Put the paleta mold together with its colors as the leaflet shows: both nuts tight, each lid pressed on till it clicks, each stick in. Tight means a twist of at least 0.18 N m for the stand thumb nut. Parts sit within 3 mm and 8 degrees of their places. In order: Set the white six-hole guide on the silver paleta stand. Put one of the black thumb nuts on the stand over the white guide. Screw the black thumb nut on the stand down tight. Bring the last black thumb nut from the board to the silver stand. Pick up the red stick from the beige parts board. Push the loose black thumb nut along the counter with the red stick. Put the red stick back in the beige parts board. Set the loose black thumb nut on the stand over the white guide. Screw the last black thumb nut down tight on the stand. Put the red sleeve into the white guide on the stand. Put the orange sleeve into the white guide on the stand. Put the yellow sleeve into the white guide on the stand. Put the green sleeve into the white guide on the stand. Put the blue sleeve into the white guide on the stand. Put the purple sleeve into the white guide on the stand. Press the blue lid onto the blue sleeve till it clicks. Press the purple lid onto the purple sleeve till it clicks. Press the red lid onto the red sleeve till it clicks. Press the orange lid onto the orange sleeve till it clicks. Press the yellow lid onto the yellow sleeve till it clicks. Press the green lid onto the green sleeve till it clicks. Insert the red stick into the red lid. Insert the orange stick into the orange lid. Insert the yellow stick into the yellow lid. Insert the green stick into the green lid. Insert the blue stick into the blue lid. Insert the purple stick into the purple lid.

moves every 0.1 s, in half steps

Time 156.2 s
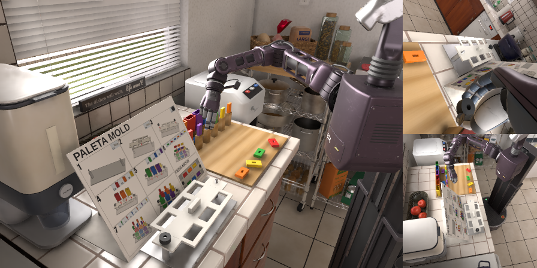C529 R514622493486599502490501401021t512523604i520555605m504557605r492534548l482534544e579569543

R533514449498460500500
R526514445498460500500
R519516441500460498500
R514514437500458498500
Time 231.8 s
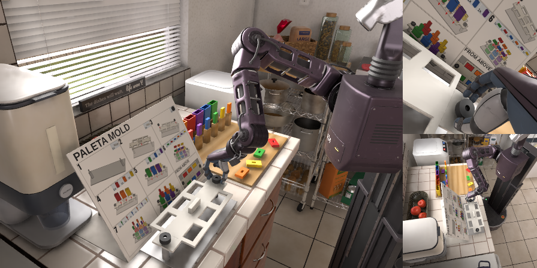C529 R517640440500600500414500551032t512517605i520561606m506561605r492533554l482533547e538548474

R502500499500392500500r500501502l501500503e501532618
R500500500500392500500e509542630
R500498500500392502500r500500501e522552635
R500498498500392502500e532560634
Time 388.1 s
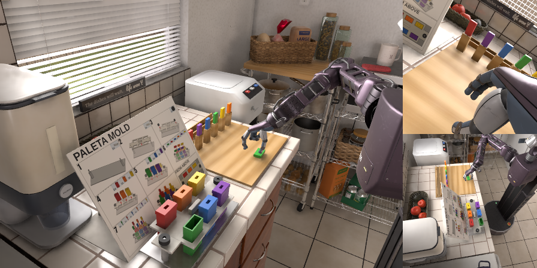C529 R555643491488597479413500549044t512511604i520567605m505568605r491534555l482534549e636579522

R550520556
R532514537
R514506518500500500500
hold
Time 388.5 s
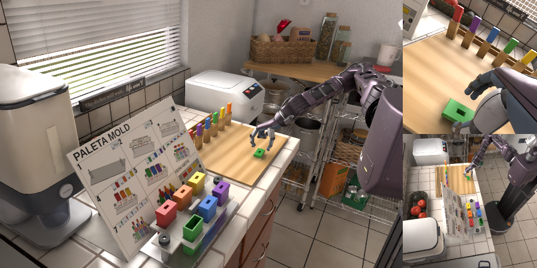C529 R562646500488597477413500548044t512511604i520567605m505568605r491534555l482534549e649581520

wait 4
R499500498
hold
hold
R496508499
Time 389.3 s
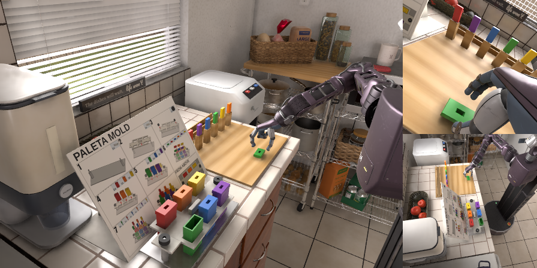C529 R562646500488597477413500548044t512511604i520567605m505568605r491534555l482534549e649581520

R494516499
R494522499
R499524498t500505500i500495500m500495500l501499501
R499524498
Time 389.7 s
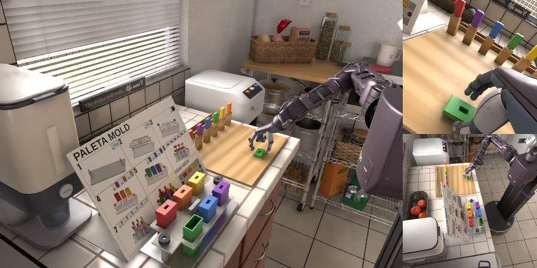C529 R562651500488597477413500548040t513513604i520565605m505565605r491534555l482533550e646581521

R499518498t500505500i500495500m500495500
R500510498t500504500i500495500m500495500
Rt500504500i500495500m500495500
Rt500504500i500495500m500495500
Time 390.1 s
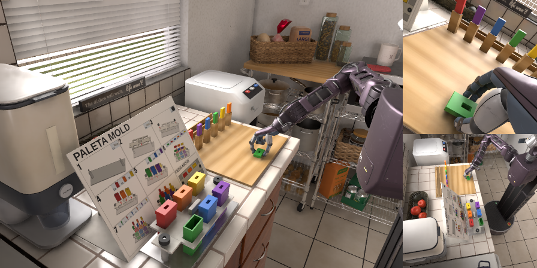C529 R562653500488597477413500548029t513518604i520559605m505559606r491534555l482533550e645581521

Rt500504500i500495500m500495500
Rt500501500i500499500m500499500
Rt501513497i499494498m500494497r500500499l500500499
Rt502525492i499489496m499489495r500500497l500500498
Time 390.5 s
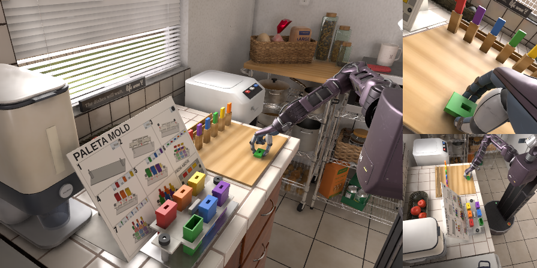C529 R562653500488597477413500548026t513519604i519557605m506557605r491533555l482533550e645581521

R499488498t503531489i499485495m499486494l501500498
R497464495l501500498
R488440483499498496500t503530489i498485495m499485494r500500498l501500498
R475428459494496490500r500500498
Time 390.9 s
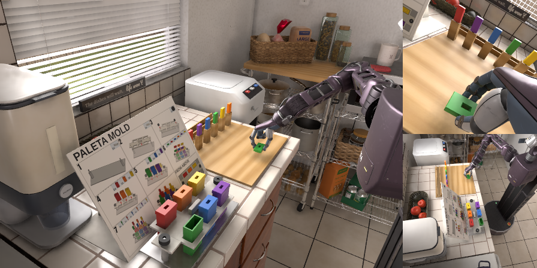C529 R560644498490597476412502548024t513520604i520556605m505557605r491533552l483533547e646581521

R461432433491496485500r500500498l500500498
R452446414490496481500
R444458403490496481500t503530488r500500498l500500498
R441470399491496485500
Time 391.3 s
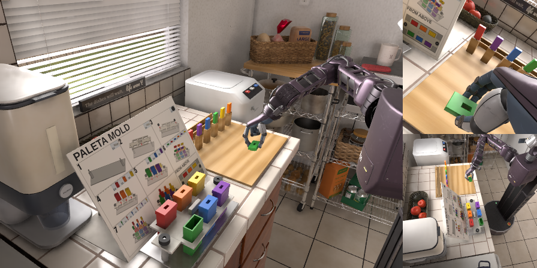C529 R551634481502595470412516545024t513520604i520556605m504557605r492533550l482533545e628576523

R443478397494498490500
R444482395i498484495r500501499l500501499
R444484395e376478461
R446484396e381478449
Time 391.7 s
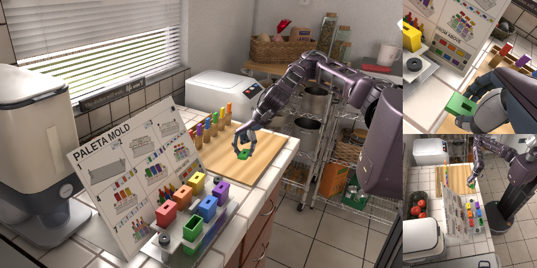C529 R539630460505595468412520544024t513520604i519557605m504557605r492534549l482534544e602572517

R446484394500502502500e388482443
R446484396501504504500r500501499l500501499e393484432
R448486396503504505500e400472421
R448484396502502507500e408454407
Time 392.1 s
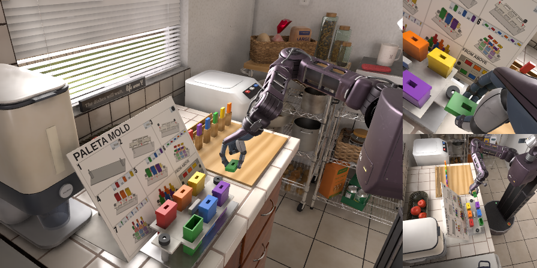C529 R527627439503595469413517546024t513520604i519557605m504557605r492535548l482535543e578567503

R448484396504504507500e417450395
R448482396504504509500r500501499e429450387
R448484394504504509500e439464388
R448482396504504509500e449484392
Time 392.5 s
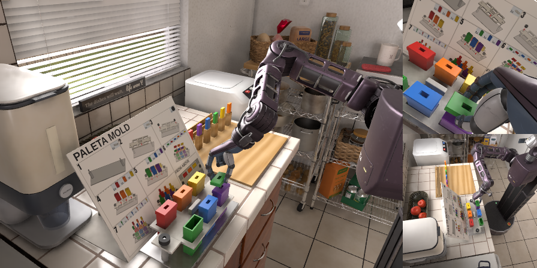C529 R516624418497596472414511549024t513520604i519557605m504557605r492536547l482535543e563557481

R448484396506504510500e455500392
R448488394505504512500
R451498399505504512500e466538399
R453510406506504510500e471568410
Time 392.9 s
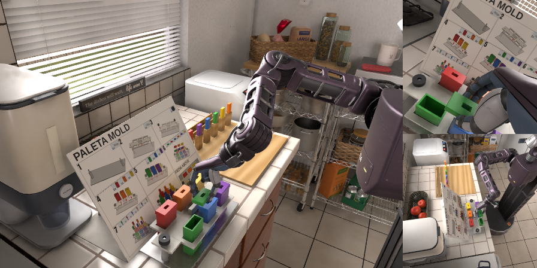C529 R505623397489597476415503552024t513520604i519557605m504557605r492536547l482535543e555560458

R465520427504504507500e479572427
R480530458
R490526481501500504500
hold
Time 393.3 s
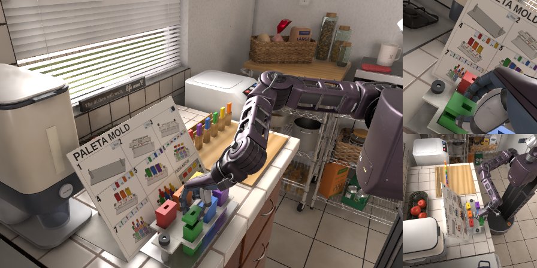C529 R500628388486597478415500553024t513520604i519557605m504557605r492536547l482535543e552571447

R502502500
hold
hold
Rt502530488
hold
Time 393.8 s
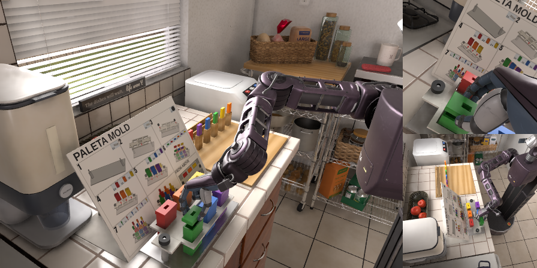C529 R500628389486597478415500553024t513520604i519557605m504557605r492536547l482535543e552571447

hold
R504498501
hold
hold
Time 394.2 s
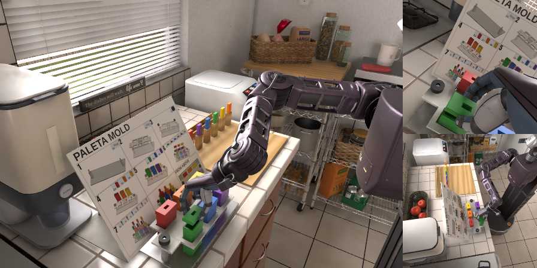C529 R500628389486597478415500553024t512520604i519557605m504557605r492536547l482535543e552571448

hold
R500504498498500501500
R501510496e499518504
R502514499e499530506
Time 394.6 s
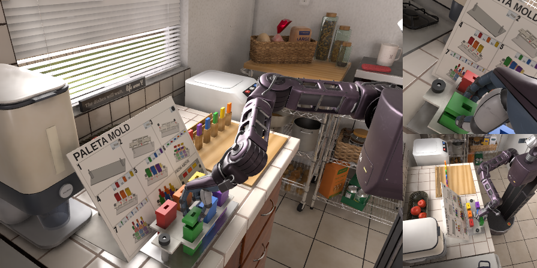C529 R500629389486596477415500553024t512520604i519557605m504557605r492536547l482535543e552572448

R502514499e499528504
R502516500
R500514498
R502516499
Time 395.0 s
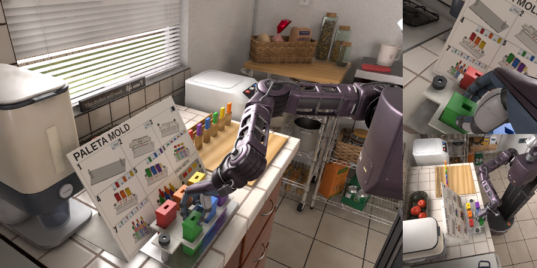C529 R500632389485596477415500553024t512520604i519557605m504557605r492536547l482535543e551577449

R502514499
R502512499
R500510498500500500500
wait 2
R500516498
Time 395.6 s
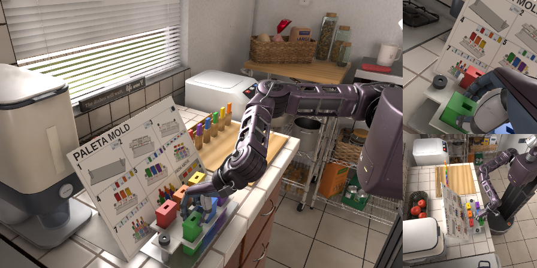C529 R500633389485596477415499553024t512520604i519557605m504557605r492536547l482535543e551578449

R500522498
R502524499
R500526498t503529489
R500526500e501522502
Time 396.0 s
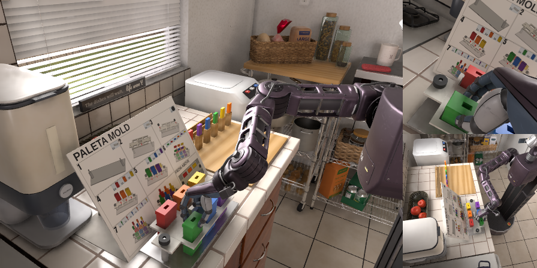C529 R500633389484596476415499553024t513520604i520557605m504557605r492536547l482535543e551578449

hold
hold
hold
hold
R500512498
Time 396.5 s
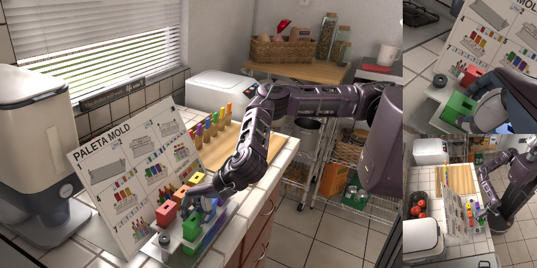C529 R501634389484596476415499553024t514520604i520557605m504557605r492536547l482535543e552580449

R500502498t501523493i499488497m500489496
R500502498t500508498i500496499m500496499
Rt500499500i500501500m500501500
Rt500497500i500503500m500503500
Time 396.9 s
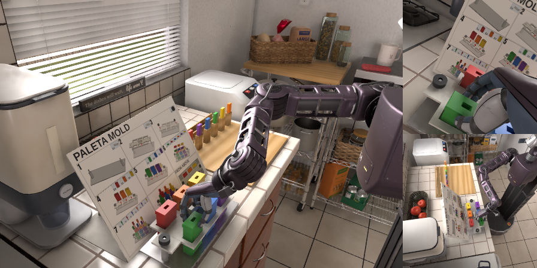C529 R500633389485596477415500553026t513518604i520557605m504558605r492536547l482535543e552579449

Rt500496500i500505500m500505500
R500502498t500492500i499509500m500509500r500500503l500500502
Rt500495500i500507500m501506500r500499503l500499503
Ri500504500r500498506l501498505
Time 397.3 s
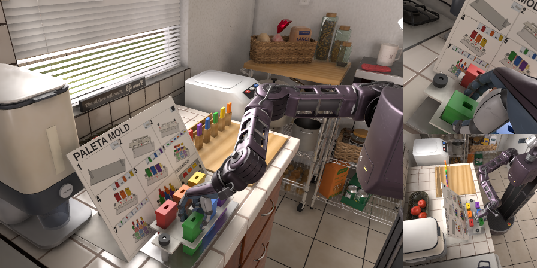C529 R500634389485596477415500553041t513512604i520566605m505566605r492535549l481534544e552580449

R502494499t499500500r500500504l500499503
R502478500r500500503l500500503
R502458509t500506500i500495500m500495500r500500503l500500503
R508446535
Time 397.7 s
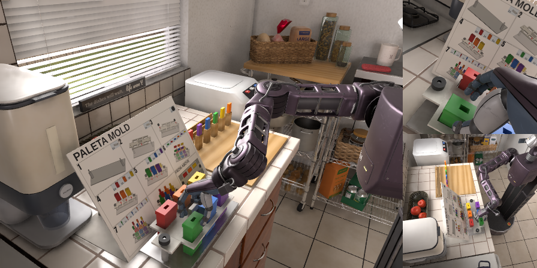C529 R500630389485596477415499553040t513513604i520565605m505565605r492534554l482533549e552577450

R515446564t500505500i500495500m500495500e511430563
R520458592502498499500t500504500i500496500m500496500e522410578
R523472605t500502500i500499500m500499500e531410580
R524482609503498497500t501512498i499494499m500494498r500500499l501500499e539428584
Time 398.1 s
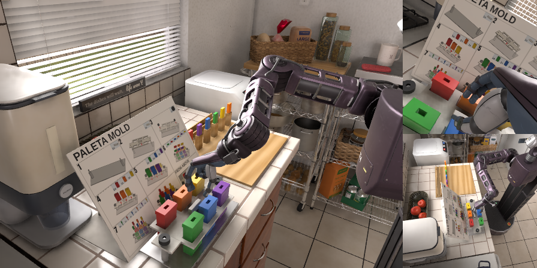C529 R504621406485596478415499552028t513519604i520560605m505559605r492534555l482533550e556562465

R524488609503500497500t500504499i500497499m500498499r500499500e541466593
R522490609503500497500t501512497i499493498m500493498r500500498l500500498
R522490611503500497500t499495501i500502500m500502501r500500501l500500501
R520490608505498497500i500503501l500500501
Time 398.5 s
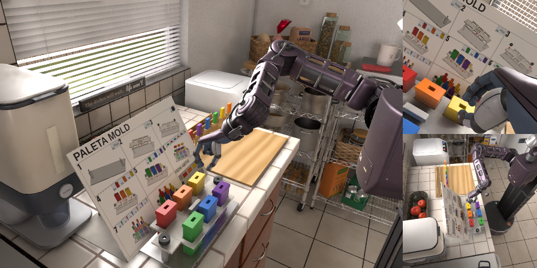C529 R508619429487597479414500552015t514527603i519555604m505554604r492534554l482533549e565557484

R520490608e562492582
R516490607e566494574
R510490608502500499500e567498568
R502490608505498497500
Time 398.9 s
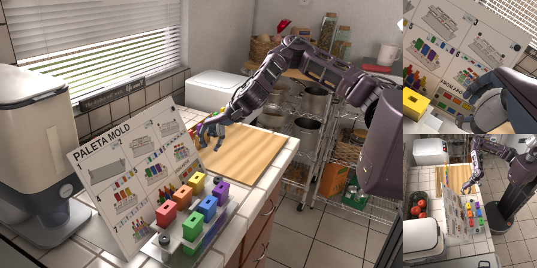C529 R512617452488597481414500551026t512520604i520558605m505558605r492534556l482533550e578556500

R493488610
R482490607
R471492606502500499500e533506525
R459494599505500497500
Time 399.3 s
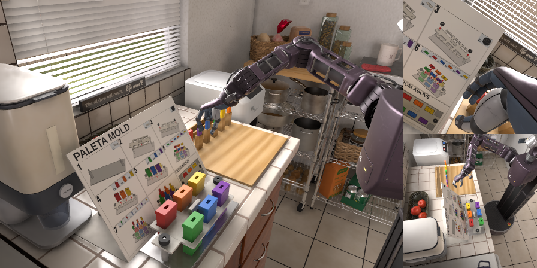C529 R508615475490598482413500550026t512520604i520558605m505558605r492534556l482533550e589558508

R448498594
R446520585504500499500
R451544572
R468562546502498500500
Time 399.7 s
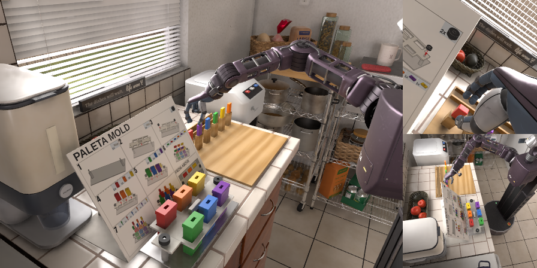C529 R498619493492598484413501550026t512520604i520558605m505558605r492534556l482533550e586562508

R484570521
R495562505502500500500e487526495
R500544498
R501522496
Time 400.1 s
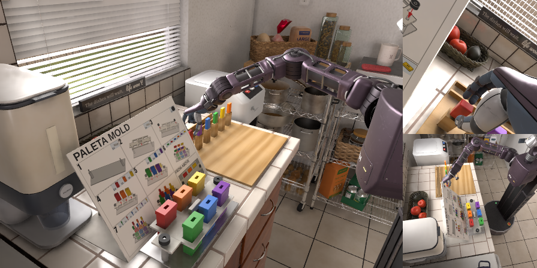C529 R496631497492598485413500549026t512520604i520558605m505558605r492534556l482533550e583568507

hold
hold
R503500497
hold
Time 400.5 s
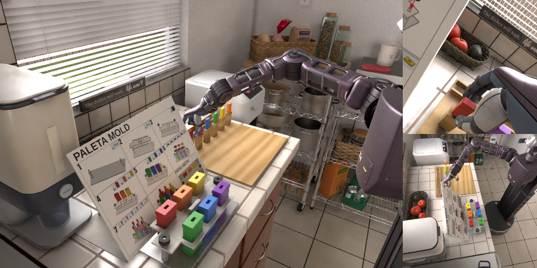C529 R496633497492598485413500549026t512520604i520558605m505558605r492534556l482533550e583569507

hold
hold
hold
R501498496
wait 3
R500498498t500505500i500496500m500496500
R500496500
R500498500i500496500m500496500
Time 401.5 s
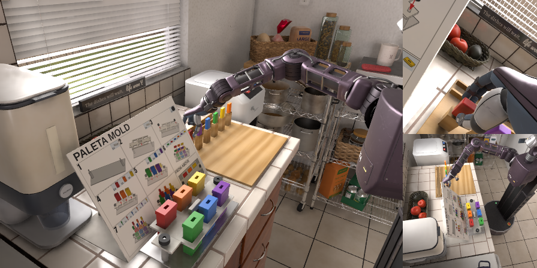C529 R495632497492598485413500549018t513524604i520555605m505555605r492534556l482533550e583569507

Rt500504500i500496500m500496500
R500498498i500496500m500496500
R500494498t500503500i500496500m500496500
R501472496t500504500i500495500m500495500
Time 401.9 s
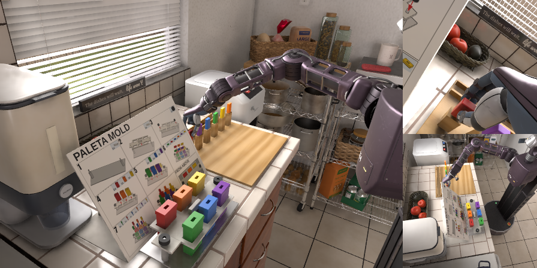C529 R495632497492598485413500549011t513527604i520551605m505550605r492534556l482533550e583569507

R501446496i500495500m500495500
R503414497t500501500i500498500m500499500
R504394493t501507498i500498499m500498499r500500499e515452500
R513390474t501514495i499496498m499495497r500500497l500500498e517446498
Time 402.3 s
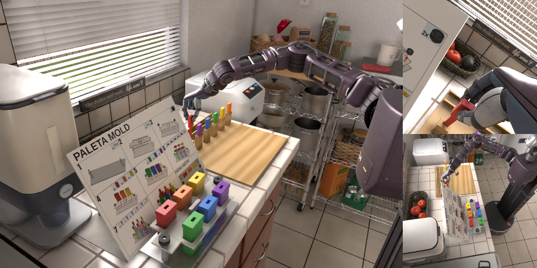C529 R496614496491598485413500549009t513528605i520549606m505549606r492534555l482533550e585562507

R522402452t502518493i499493497m499493496e517446496
R535430424t502516494l501500498
R545460404i498491497m500492496r500500498l501500498
R540480388r500500498
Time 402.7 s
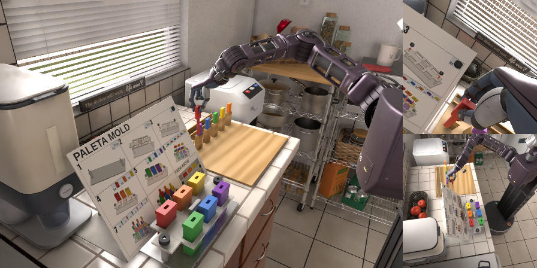C529 R503601480491598485413500549007t513529604i520549605m505549605r492534552l483533547e588553506

R530490382r500500498l500500498e480472472
R512496379e463472458
R498496378r499500498l500500498e450476444
R485496379e440482434
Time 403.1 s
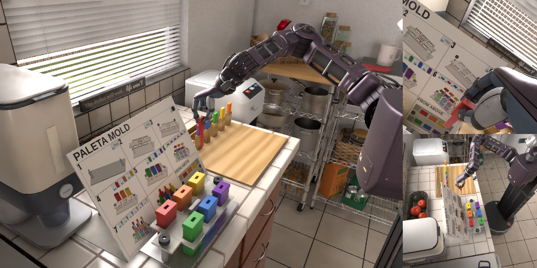C529 R504600456491599485413500549007t513529604i519549605m506549605r492534550l482533545e581547498

R476498381498498500500t501515495r500500498l500501498e438486425
R468496383
R461496383
R458496386r500501499l500501499
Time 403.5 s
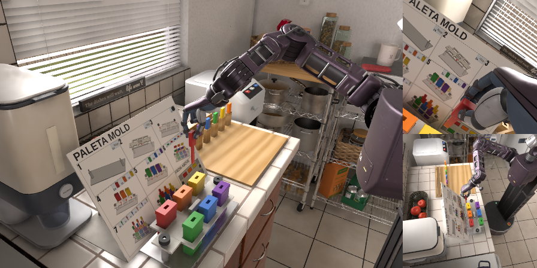C529 R497600433492598484413501549007t512529604i519549605m506549605r492534548l482534544e568546481

R458496388e452506397
R458498386e457508390
R458502386e462520389
R461512393r499501499e463546400
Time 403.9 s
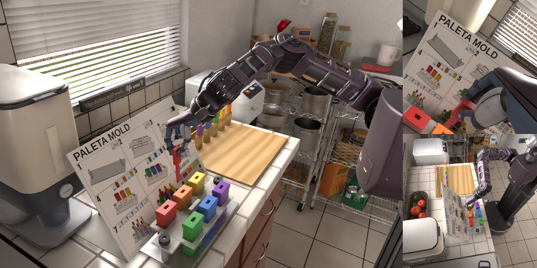C529 R488600410492598484413501549007t512529604i519549605m506549605r492535548l482535543e558548459

R466524407e468566414
R478534439e478556441
R487534468e489538468
R497520489
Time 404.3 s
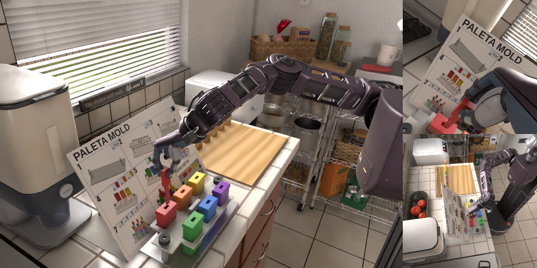C529 R483607398492598484413501549007t512529604i519549605m506549605r491535547l482535543e554559445

hold
hold
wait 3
R502498500
hold
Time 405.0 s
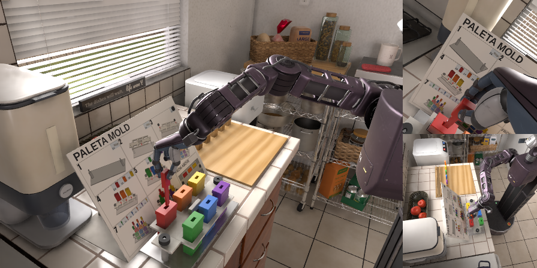C529 R483607399491598484413500549007t512529604i519549605m506549605r491535547l482535543e553559445

R502498500
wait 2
R502500500501502504500
R502502500500502506500e497508505
R502504500e496514507
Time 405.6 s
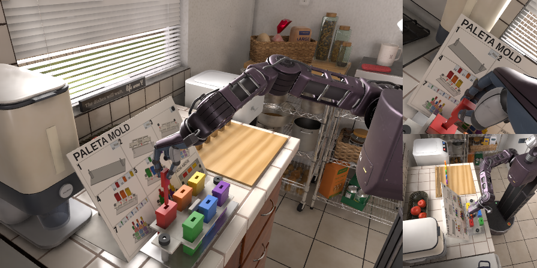C529 R483607399489598485413498549007t512529604i519549605m506549605r491535547l482535543e553560446

R500506498e497514503
R500508498e498512501
R503510497
R502512499
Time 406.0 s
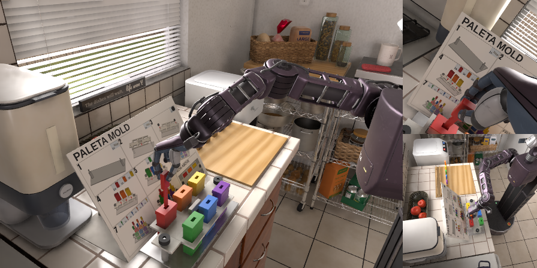C529 R483609399489598485413498549007t512529604i519549605m506549605r491535547l482535543e553562447

R502512499
R502508499
hold
hold
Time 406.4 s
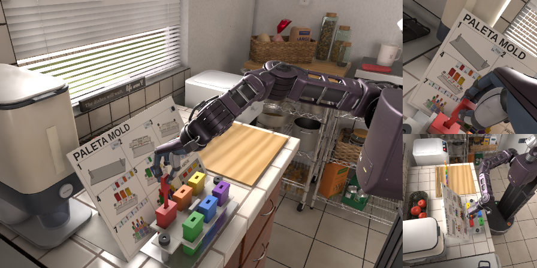C529 R483611399489598485413498549007t512529604i519549605m506549605r491535547l482535543e553563447

hold
R502514499
R502530499
R502544499
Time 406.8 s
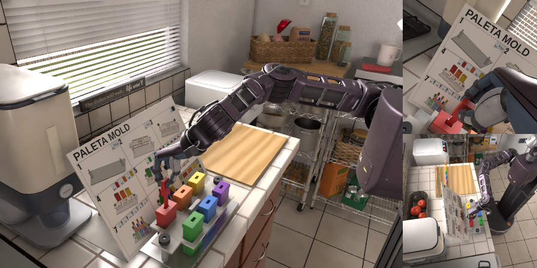C529 R483615399489598484413498549007t512529604i519549605m506549605r491535547l482535543e552565447

R502548499e495538503
R502542499e496536501
R502532500e498526501
R502520500e498514500
